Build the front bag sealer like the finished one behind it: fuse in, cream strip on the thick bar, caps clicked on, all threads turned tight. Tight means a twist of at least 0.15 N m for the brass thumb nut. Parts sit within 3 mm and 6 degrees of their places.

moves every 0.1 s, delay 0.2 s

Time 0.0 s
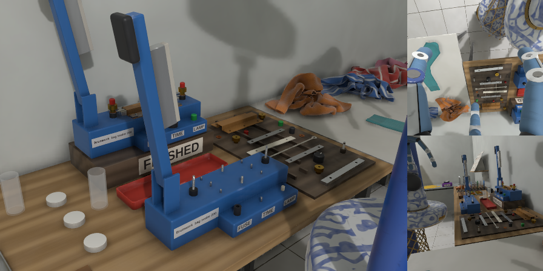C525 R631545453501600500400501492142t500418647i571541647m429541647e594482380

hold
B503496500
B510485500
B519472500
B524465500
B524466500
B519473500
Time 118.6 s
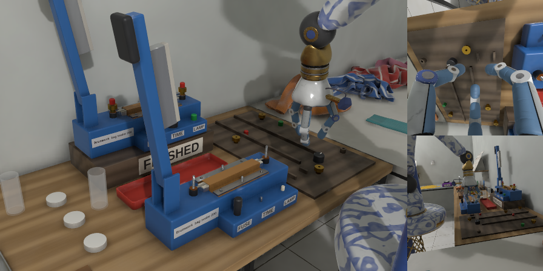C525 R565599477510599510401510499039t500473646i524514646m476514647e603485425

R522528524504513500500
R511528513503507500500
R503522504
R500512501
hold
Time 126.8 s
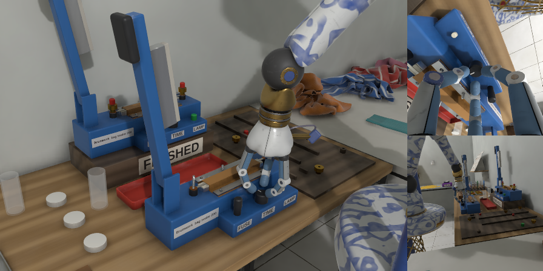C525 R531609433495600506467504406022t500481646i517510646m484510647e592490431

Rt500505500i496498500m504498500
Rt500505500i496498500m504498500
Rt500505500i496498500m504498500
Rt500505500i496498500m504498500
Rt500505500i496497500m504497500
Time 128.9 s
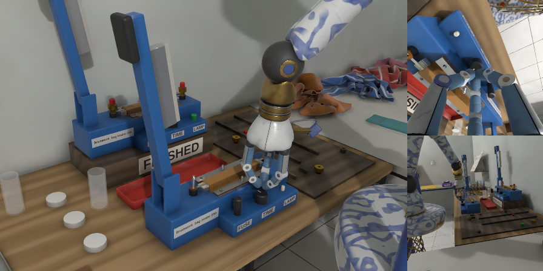C525 R531604434495600505467504406004t500489646i509505645m492505646e593489429

R511475539
R515491551501500500500
R516503556
R517507555501500500500
R517509555501500501500
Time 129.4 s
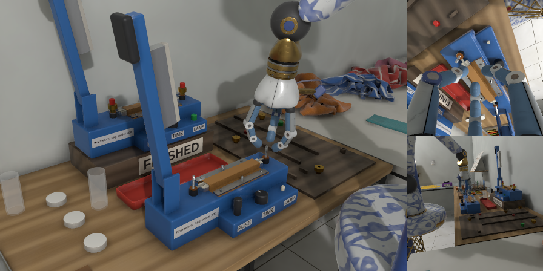C525 R536592453495600506467504406026t500479646i518510647m481511646e603485424

R516509555502500501500
R516509556
R516509555502500501500
R517510555
R517510555502500501500
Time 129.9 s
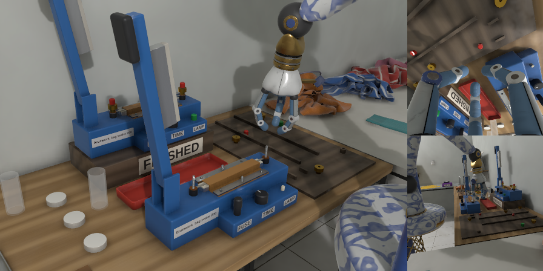C525 R544596484493600507467504406026t500479646i518510647m481511646e607492441

R516509555
R516509556502500500500
R516509555502500501500
R516509555
R516509556502501500500
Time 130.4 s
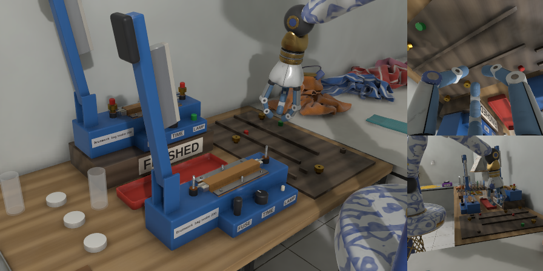C525 R553601515492599508467505406026t500479646i518510647m481511646e611503458

R516511555502501500500
R514515549502500501500
R511518539
R506520523502500500500
R501520509
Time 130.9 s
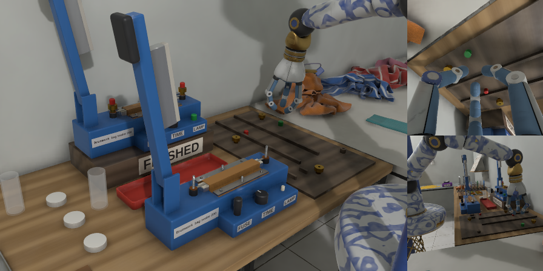C525 R561608543491599509467505406026t500479646i518510647m481511646e611521473

R500512502
hold
R500500499
hold
R500501500
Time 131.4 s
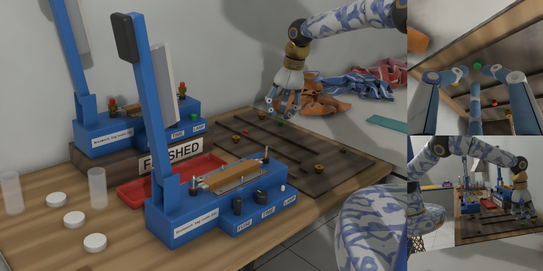C525 R562614548491599510467507406026t500479646i518510647m481511646e610528477

R501508499501500498500
R501516499503500496500
R501517499502501497500
R501514499
R500508500
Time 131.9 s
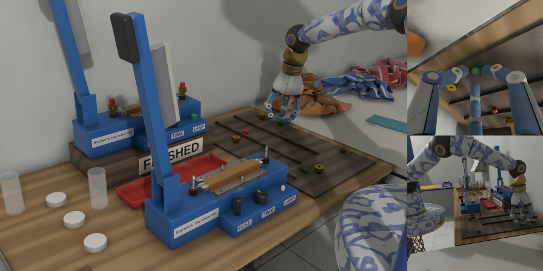C525 R562619547494599513467510406026t500479646i518510647m481511646e609528477

hold
hold
R500503500t500504500i496498500m504497500
R500504500
Rt500504500m504498500
Rt500504500i498499501m504498500
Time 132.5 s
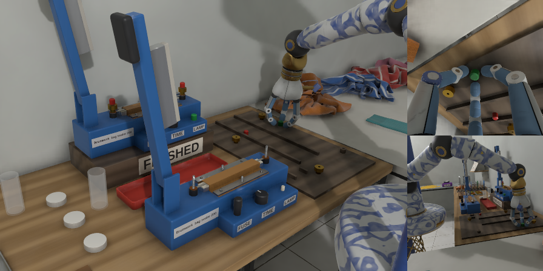C525 R562621547495599513466510406024t500480646i517509646m482511646e608529477

Rt500504500m504498500
Rt500504500i498499501m504498500
Rt500501500i502501501m501500500
Rt500503498i498499499m505497497
Rt500506497i494497497m509495495
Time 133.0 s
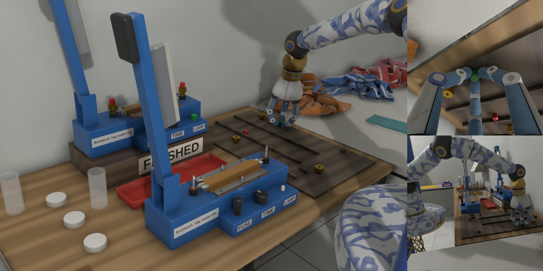C525 R562622547495599513466510406013t500485647i512507645m487508647e608529477

Rt500508496i491495496m511493494
Rm510494495
hold
hold
R500499500
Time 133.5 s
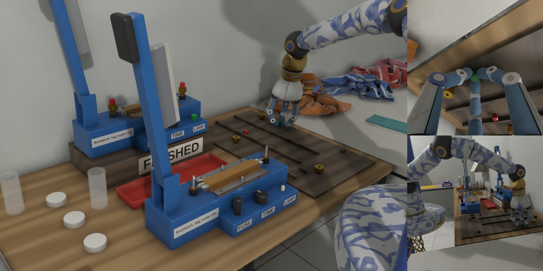C525 R562622547495599513466510406011t500486646i511506645m488507646e608529477

R499489498e504494497
R498478492e505485492
R496478473501500500500e506471484
R492483456
R490485448501500500500
R490486445501500501500
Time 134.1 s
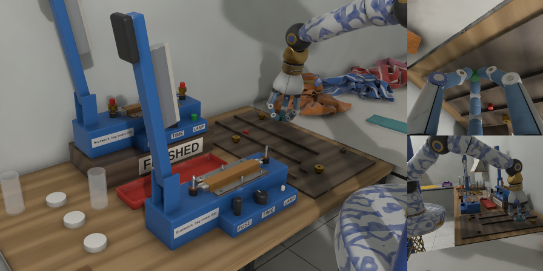C525 R561615541495599514466511406011t500486646i512506645m488507646e610522473

R490486443502500501500
R490486444
R489486444501500501500
R489487445502500501500
R490487445502500501500
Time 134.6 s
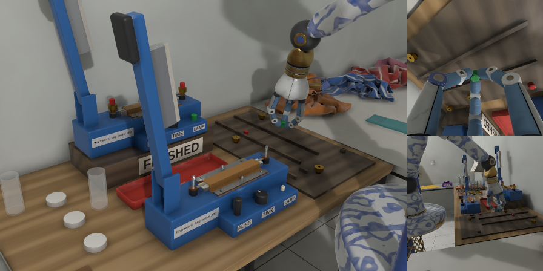C525 R556607511493598518466515407011t500486646i512506645m488507646e610501455

R489487445
R490486444501500501500
R489486445502500501500
R489487444502500500500
R489488444501500500500
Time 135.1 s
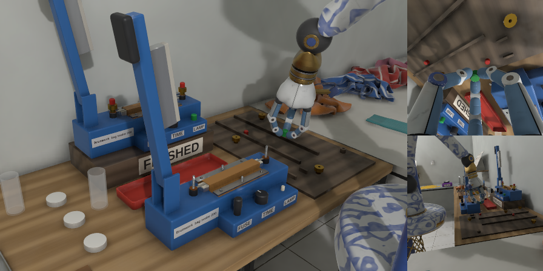C525 R551600481491597523466519408011t500486646i512506645m488507646e607487431

R489493444501499501500
R489501447501499501500i491495495m508494495
R493518461500500500500
R495532476
R496532488
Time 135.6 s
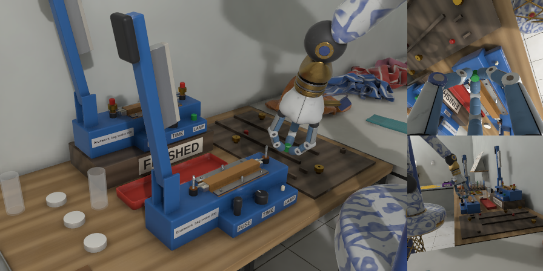C525 R546596450490596528466523409011t500486646i512506645m488507646e605482403

R498523495
R499512498
R500504500
hold
hold
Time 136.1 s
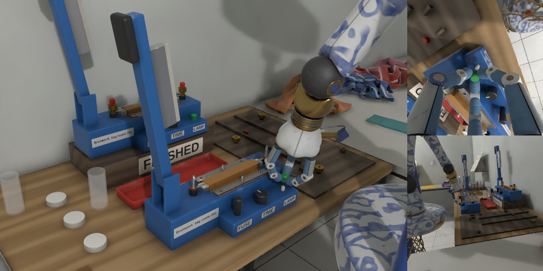C525 R544609444490596527466522409011t500486646i511506645m488507646e600485421

hold
R500502500
R501504501
R501505501
R501505500
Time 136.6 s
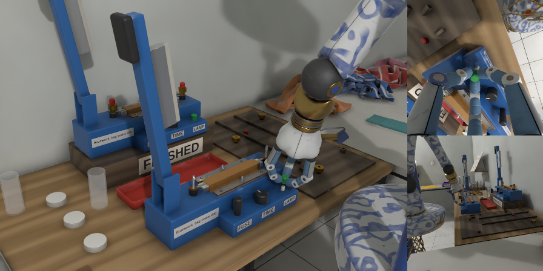C525 R545610444490596527466522409011t500486646i511506645m488507646e599485421

R501505500
R500505500e498503508
R500506500e497503509
R500506500e496503507
R500505500m508496496e497502505
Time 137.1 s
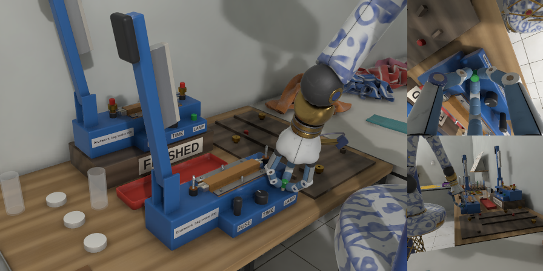C525 R545613444490596527466522409011t500486646i511506645m488507646e598486425

R500498500
hold
R501498500
hold
hold
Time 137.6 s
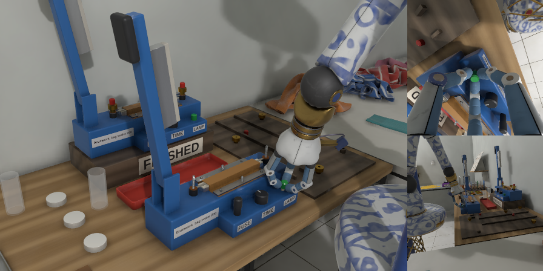C525 R545613444490596527466522409011t500486646i511506645m487506646e597487426

Ri493494496m510496496
R500499500
R500498500
R500497500
hold
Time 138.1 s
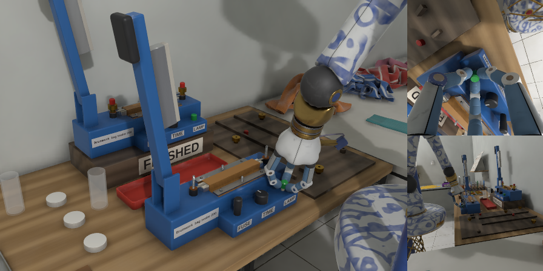C525 R545613444490596527466522409011t500486646i512506645m488507646e598487425

hold
R500502500i491495495m508495496
R500505500
R500506500
R501504500
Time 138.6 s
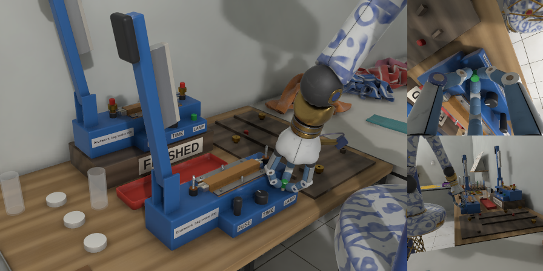C525 R545613444490596527466522409011t500486646i512506645m488507646e598486425

hold
hold
Rt500505498i495497497m506497497
Rt500501499i499499499m502499499
Rt500499500i501500500m499500500
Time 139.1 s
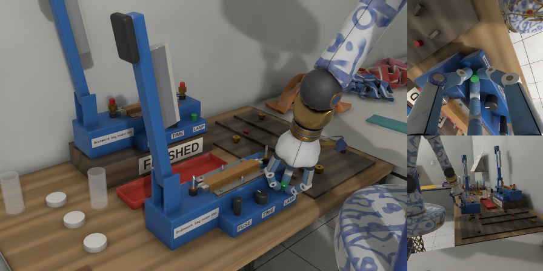C525 R545615444490596527466522409011t500486646i511506645m487507647e596487427

Rt500499500i501501500m499501500
Rt500498500i502501500m499501500
R500499500i502501500m499501500
hold
hold
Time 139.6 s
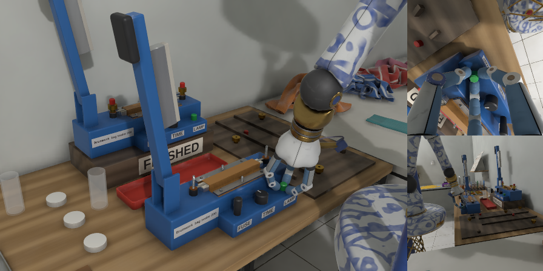C525 R545615444490596527466522409016t500483646i513507645m485508647e596487427

Rt500499500i501501501m499501500
Ri502501501
R500498501t500499500i502502501
R500493502496500499500
R499489502492500497500i501501501
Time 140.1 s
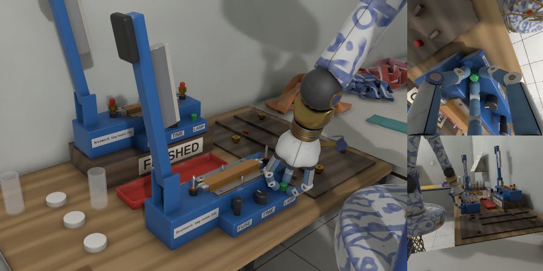C525 R545615444490596527466522409019t500482646i514508646m484509647e597487427

R498491502489500496500
R498494502489500497500
R499497502494500498500
hold
hold
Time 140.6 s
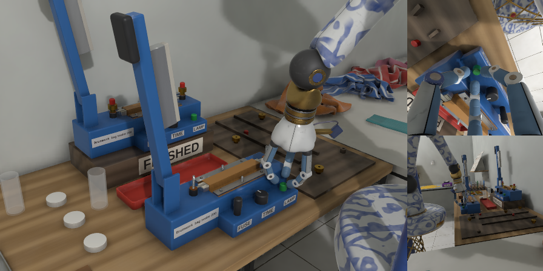C525 R544610445495599512467510406021t500482646i516509647m484509647e602488432

hold
Rt500503500i496498500m505498499
Rt500504500i496497500
Rt500504501i495497500m505498500
Rt500504500i495497500m504498500
Rt500505500i495497500m504498500
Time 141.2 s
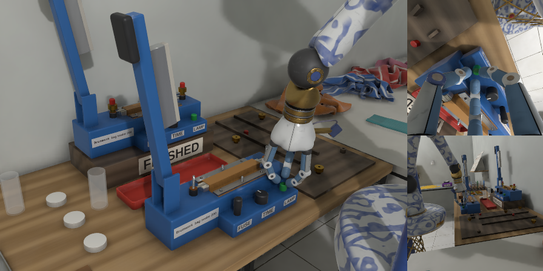C525 R544610445496599512467510406013t500485646i513507647m487507646e602489433

Rt500506500i495497500m505497500
Rt500505500i495497500m504497500
Rt500505500i495497500m505497500
R500501500t500503499i496498498m503498498
R500506499499499500500t500505498i493496496m506497497
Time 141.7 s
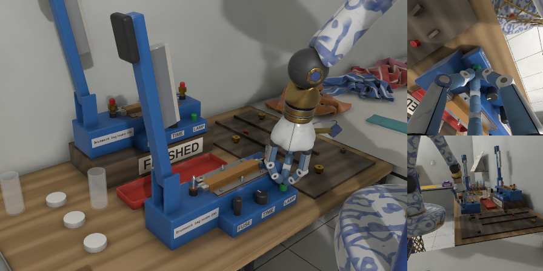C525 R544610445496599512467510406001t500492647i507504648m492504647e602489433

R500509499t500506497i493496496m507496496
R500510501
R500510502
R500511502t500508496i492496497m510496495
R500512502
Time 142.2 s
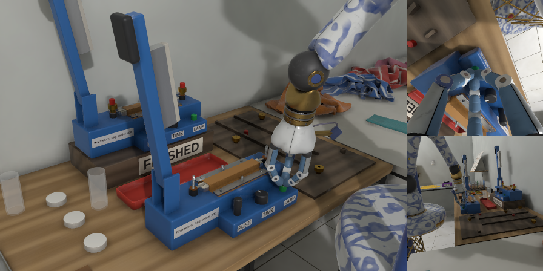C525 R544612444496599511468509406000t500492647i505502645m493503647e601489435

hold
hold
R500504503i492498498m509497496
R500495503t500501498i499502500m503501498
R499487502t500491499i509506500m493505499
R500481500t500486500i514508500m487508500
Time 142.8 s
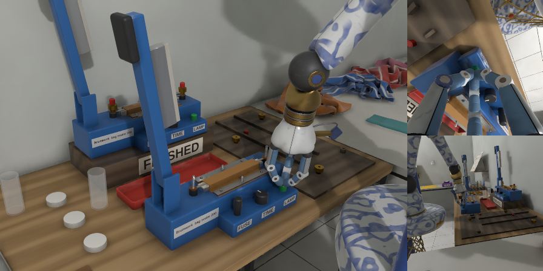C525 R544612444496599511468509406000t500492647i505502646m493503647e601489434

R501476501t500487500
R501473505t500493500i508505501
R502473518498500500500m497502500e512495488
R505476533496500499500e513501508
R507487547495500498500
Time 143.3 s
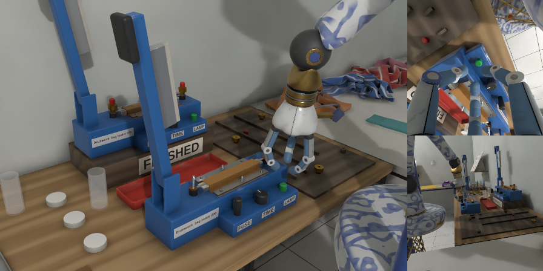C525 R544601446496599511467509406027t500478647i518510647m481511647e607486426

R508500552494500498500
R507510549495500498500
R506515541497500498500
R504519523498500499500
R502520509
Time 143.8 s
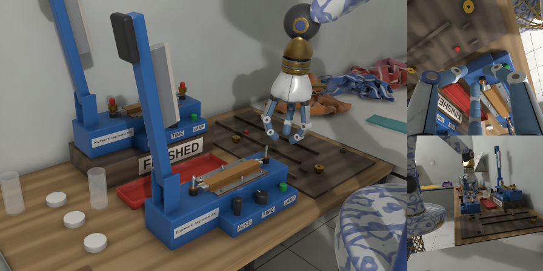C525 R548596469499600501468501405029t500477646i519511647m480511647e613492442

R500513502
hold
hold
R501500499
B501501500
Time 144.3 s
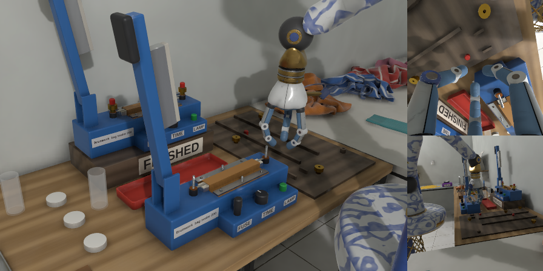C525 R548603476500600499468499405029t500477646i519511647m480511647e612497451

B507505500
B516512500
B524517500
B525518500
B519514500
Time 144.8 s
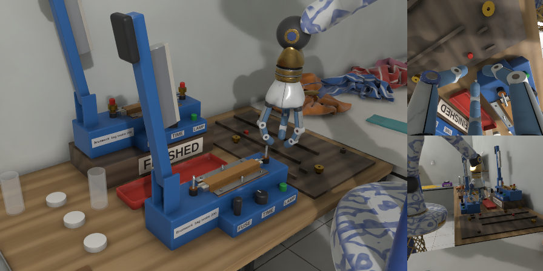C525 R546603478499600500468500405029t500477646i519511647m480511647e610497453

B508506500
hold
hold
R502501513t500498500i502501500m498501500 B501501500
R504502529
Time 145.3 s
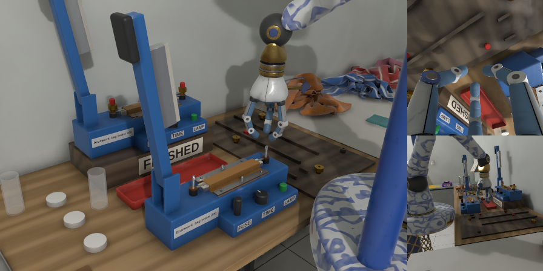C525 R539603486500600500468500405029t500477646i519511647m480511647e603497461

R506504543
R508504551
R509505556
R509506559
R508506559
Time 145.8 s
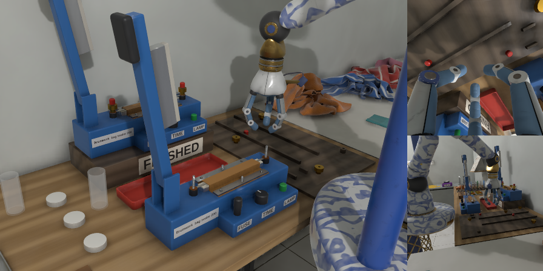C525 R541604503500600499467499405033t500475647i521512647m479512647e604504469

R508506560
R509506560502500500500
R509506559
R508506557
R507507550
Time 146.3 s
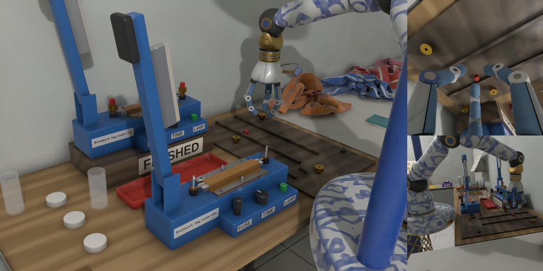C525 R546608536500600499467499405033t500475647i521512647m478512647e602521483

R504511533
R502514516
R501509507
hold
hold
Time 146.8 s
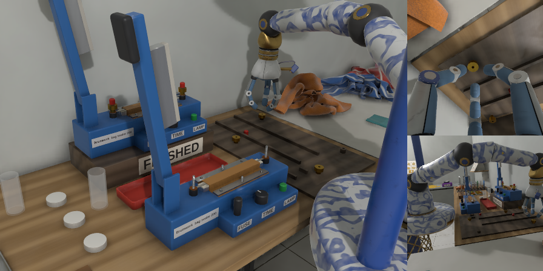C525 R549613558500600499467499406033t500475647i521512647m478512647e593539491

hold
R500508499
R500515499
R500516499
R500513500
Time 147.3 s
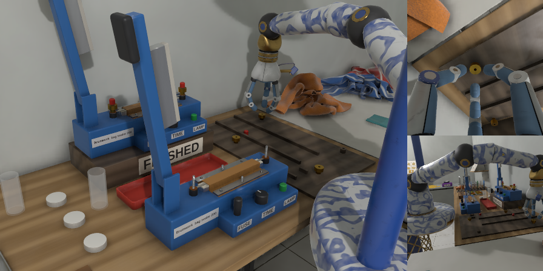C525 R549615558500600500467500406033t500475647i521512647m478512647e593539492

R500507500
hold
hold
hold
R500500500
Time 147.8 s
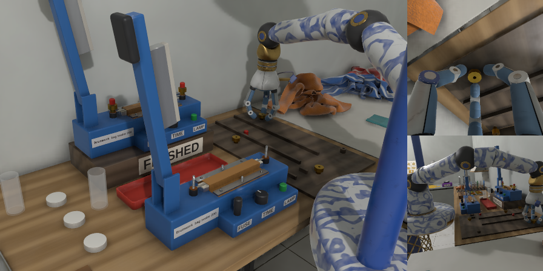C525 R549621558500600500467500406033t500475647i521512647m478512647e593542492

Rt500505500i495497500m505497500
hold
Rt500505500i495497500
Rt500505500i495497500m505497500
Rt500505500i495497500m505497500
Rt500503500i497498500m505497500
Rt500502499i496498498m503499499
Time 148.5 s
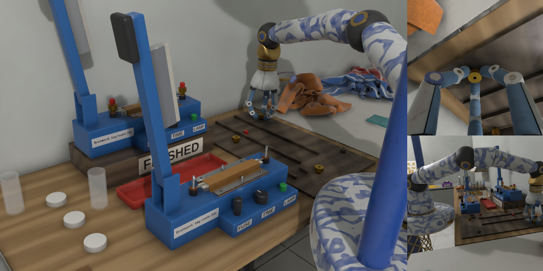C525 R549621558500600500467500406020t500482647i516509647m484509647e593542492

Rt500505497i492495495m507496496
Rt500509495i488493493m510494493
Rt500510495m511494493
R500493498t500509496m510494494
R500481496i489493494m510494495
R498476484e511478493
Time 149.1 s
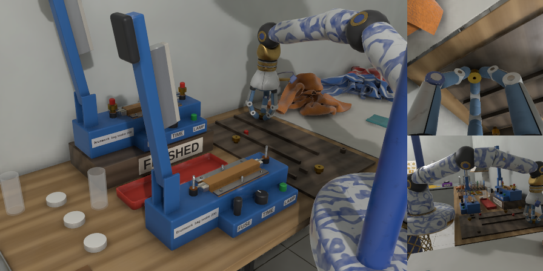C525 R549621558500600500467500406016t500483646i514508647m486508646e593542492

R494479465t500508497i491494495m508495496e519466488
R493483452t500507498i492494496m507495497e519460482
R492484446t500508497i491493495m508495496e515460479
R492485444t500509496i490493494m509494495e512462477
R491485444m510494494e508465476
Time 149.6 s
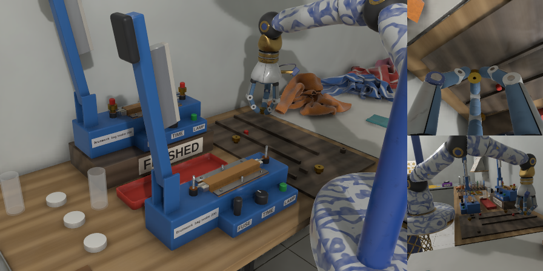C525 R547611545500600501467501405017t500483647i514508647m486508646e600527487

R491485444e505468475
R491485444m510494495e503470474
R492485444m509494495e501472472
R492484445e499474471
R491484445e498476470
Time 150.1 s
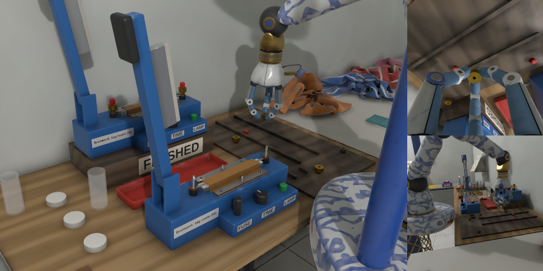C525 R543603514500600501468501405016t500483647i514508646m486508646e605507473

R491485444e496477469
R491485445e496479468
R491485445
R491486448499501499500
R492486452
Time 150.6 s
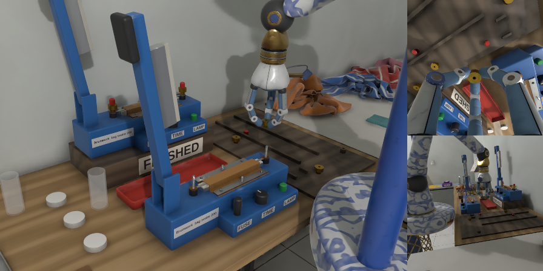C525 R539595483500600501468501405016t500483647i514508646m486508646e604493454

R494492462i490492495
R496502476
R497506489
hold
hold
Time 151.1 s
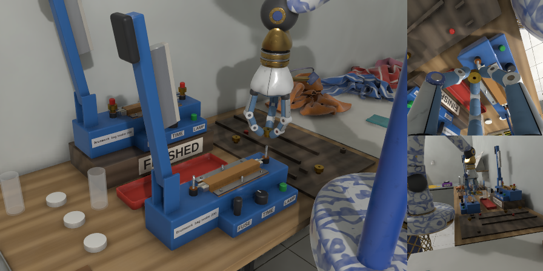C525 R536591461501600501467502406017t500483647i514508647m486508646e601486439

hold
hold
R501501500
R501503500500500499500t500510495i490492494m508493496
R501505500500500498500
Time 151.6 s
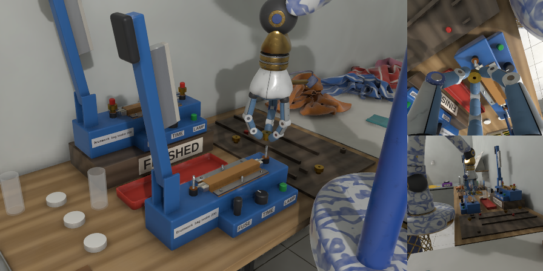C525 R535592460500600501467501406017t500483647i514508647m486508646e601486439

R501505499500500497500
R501505499500500497500
R501505500
R501505500
R500505500
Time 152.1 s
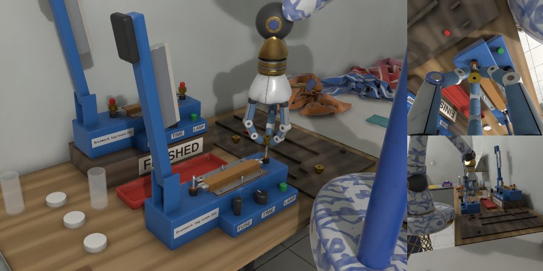C525 R536594460505600501467502406017t500483646i514508647m486507646e599487442

R500505500
R500506500
R500505500
R500505500
R500505500
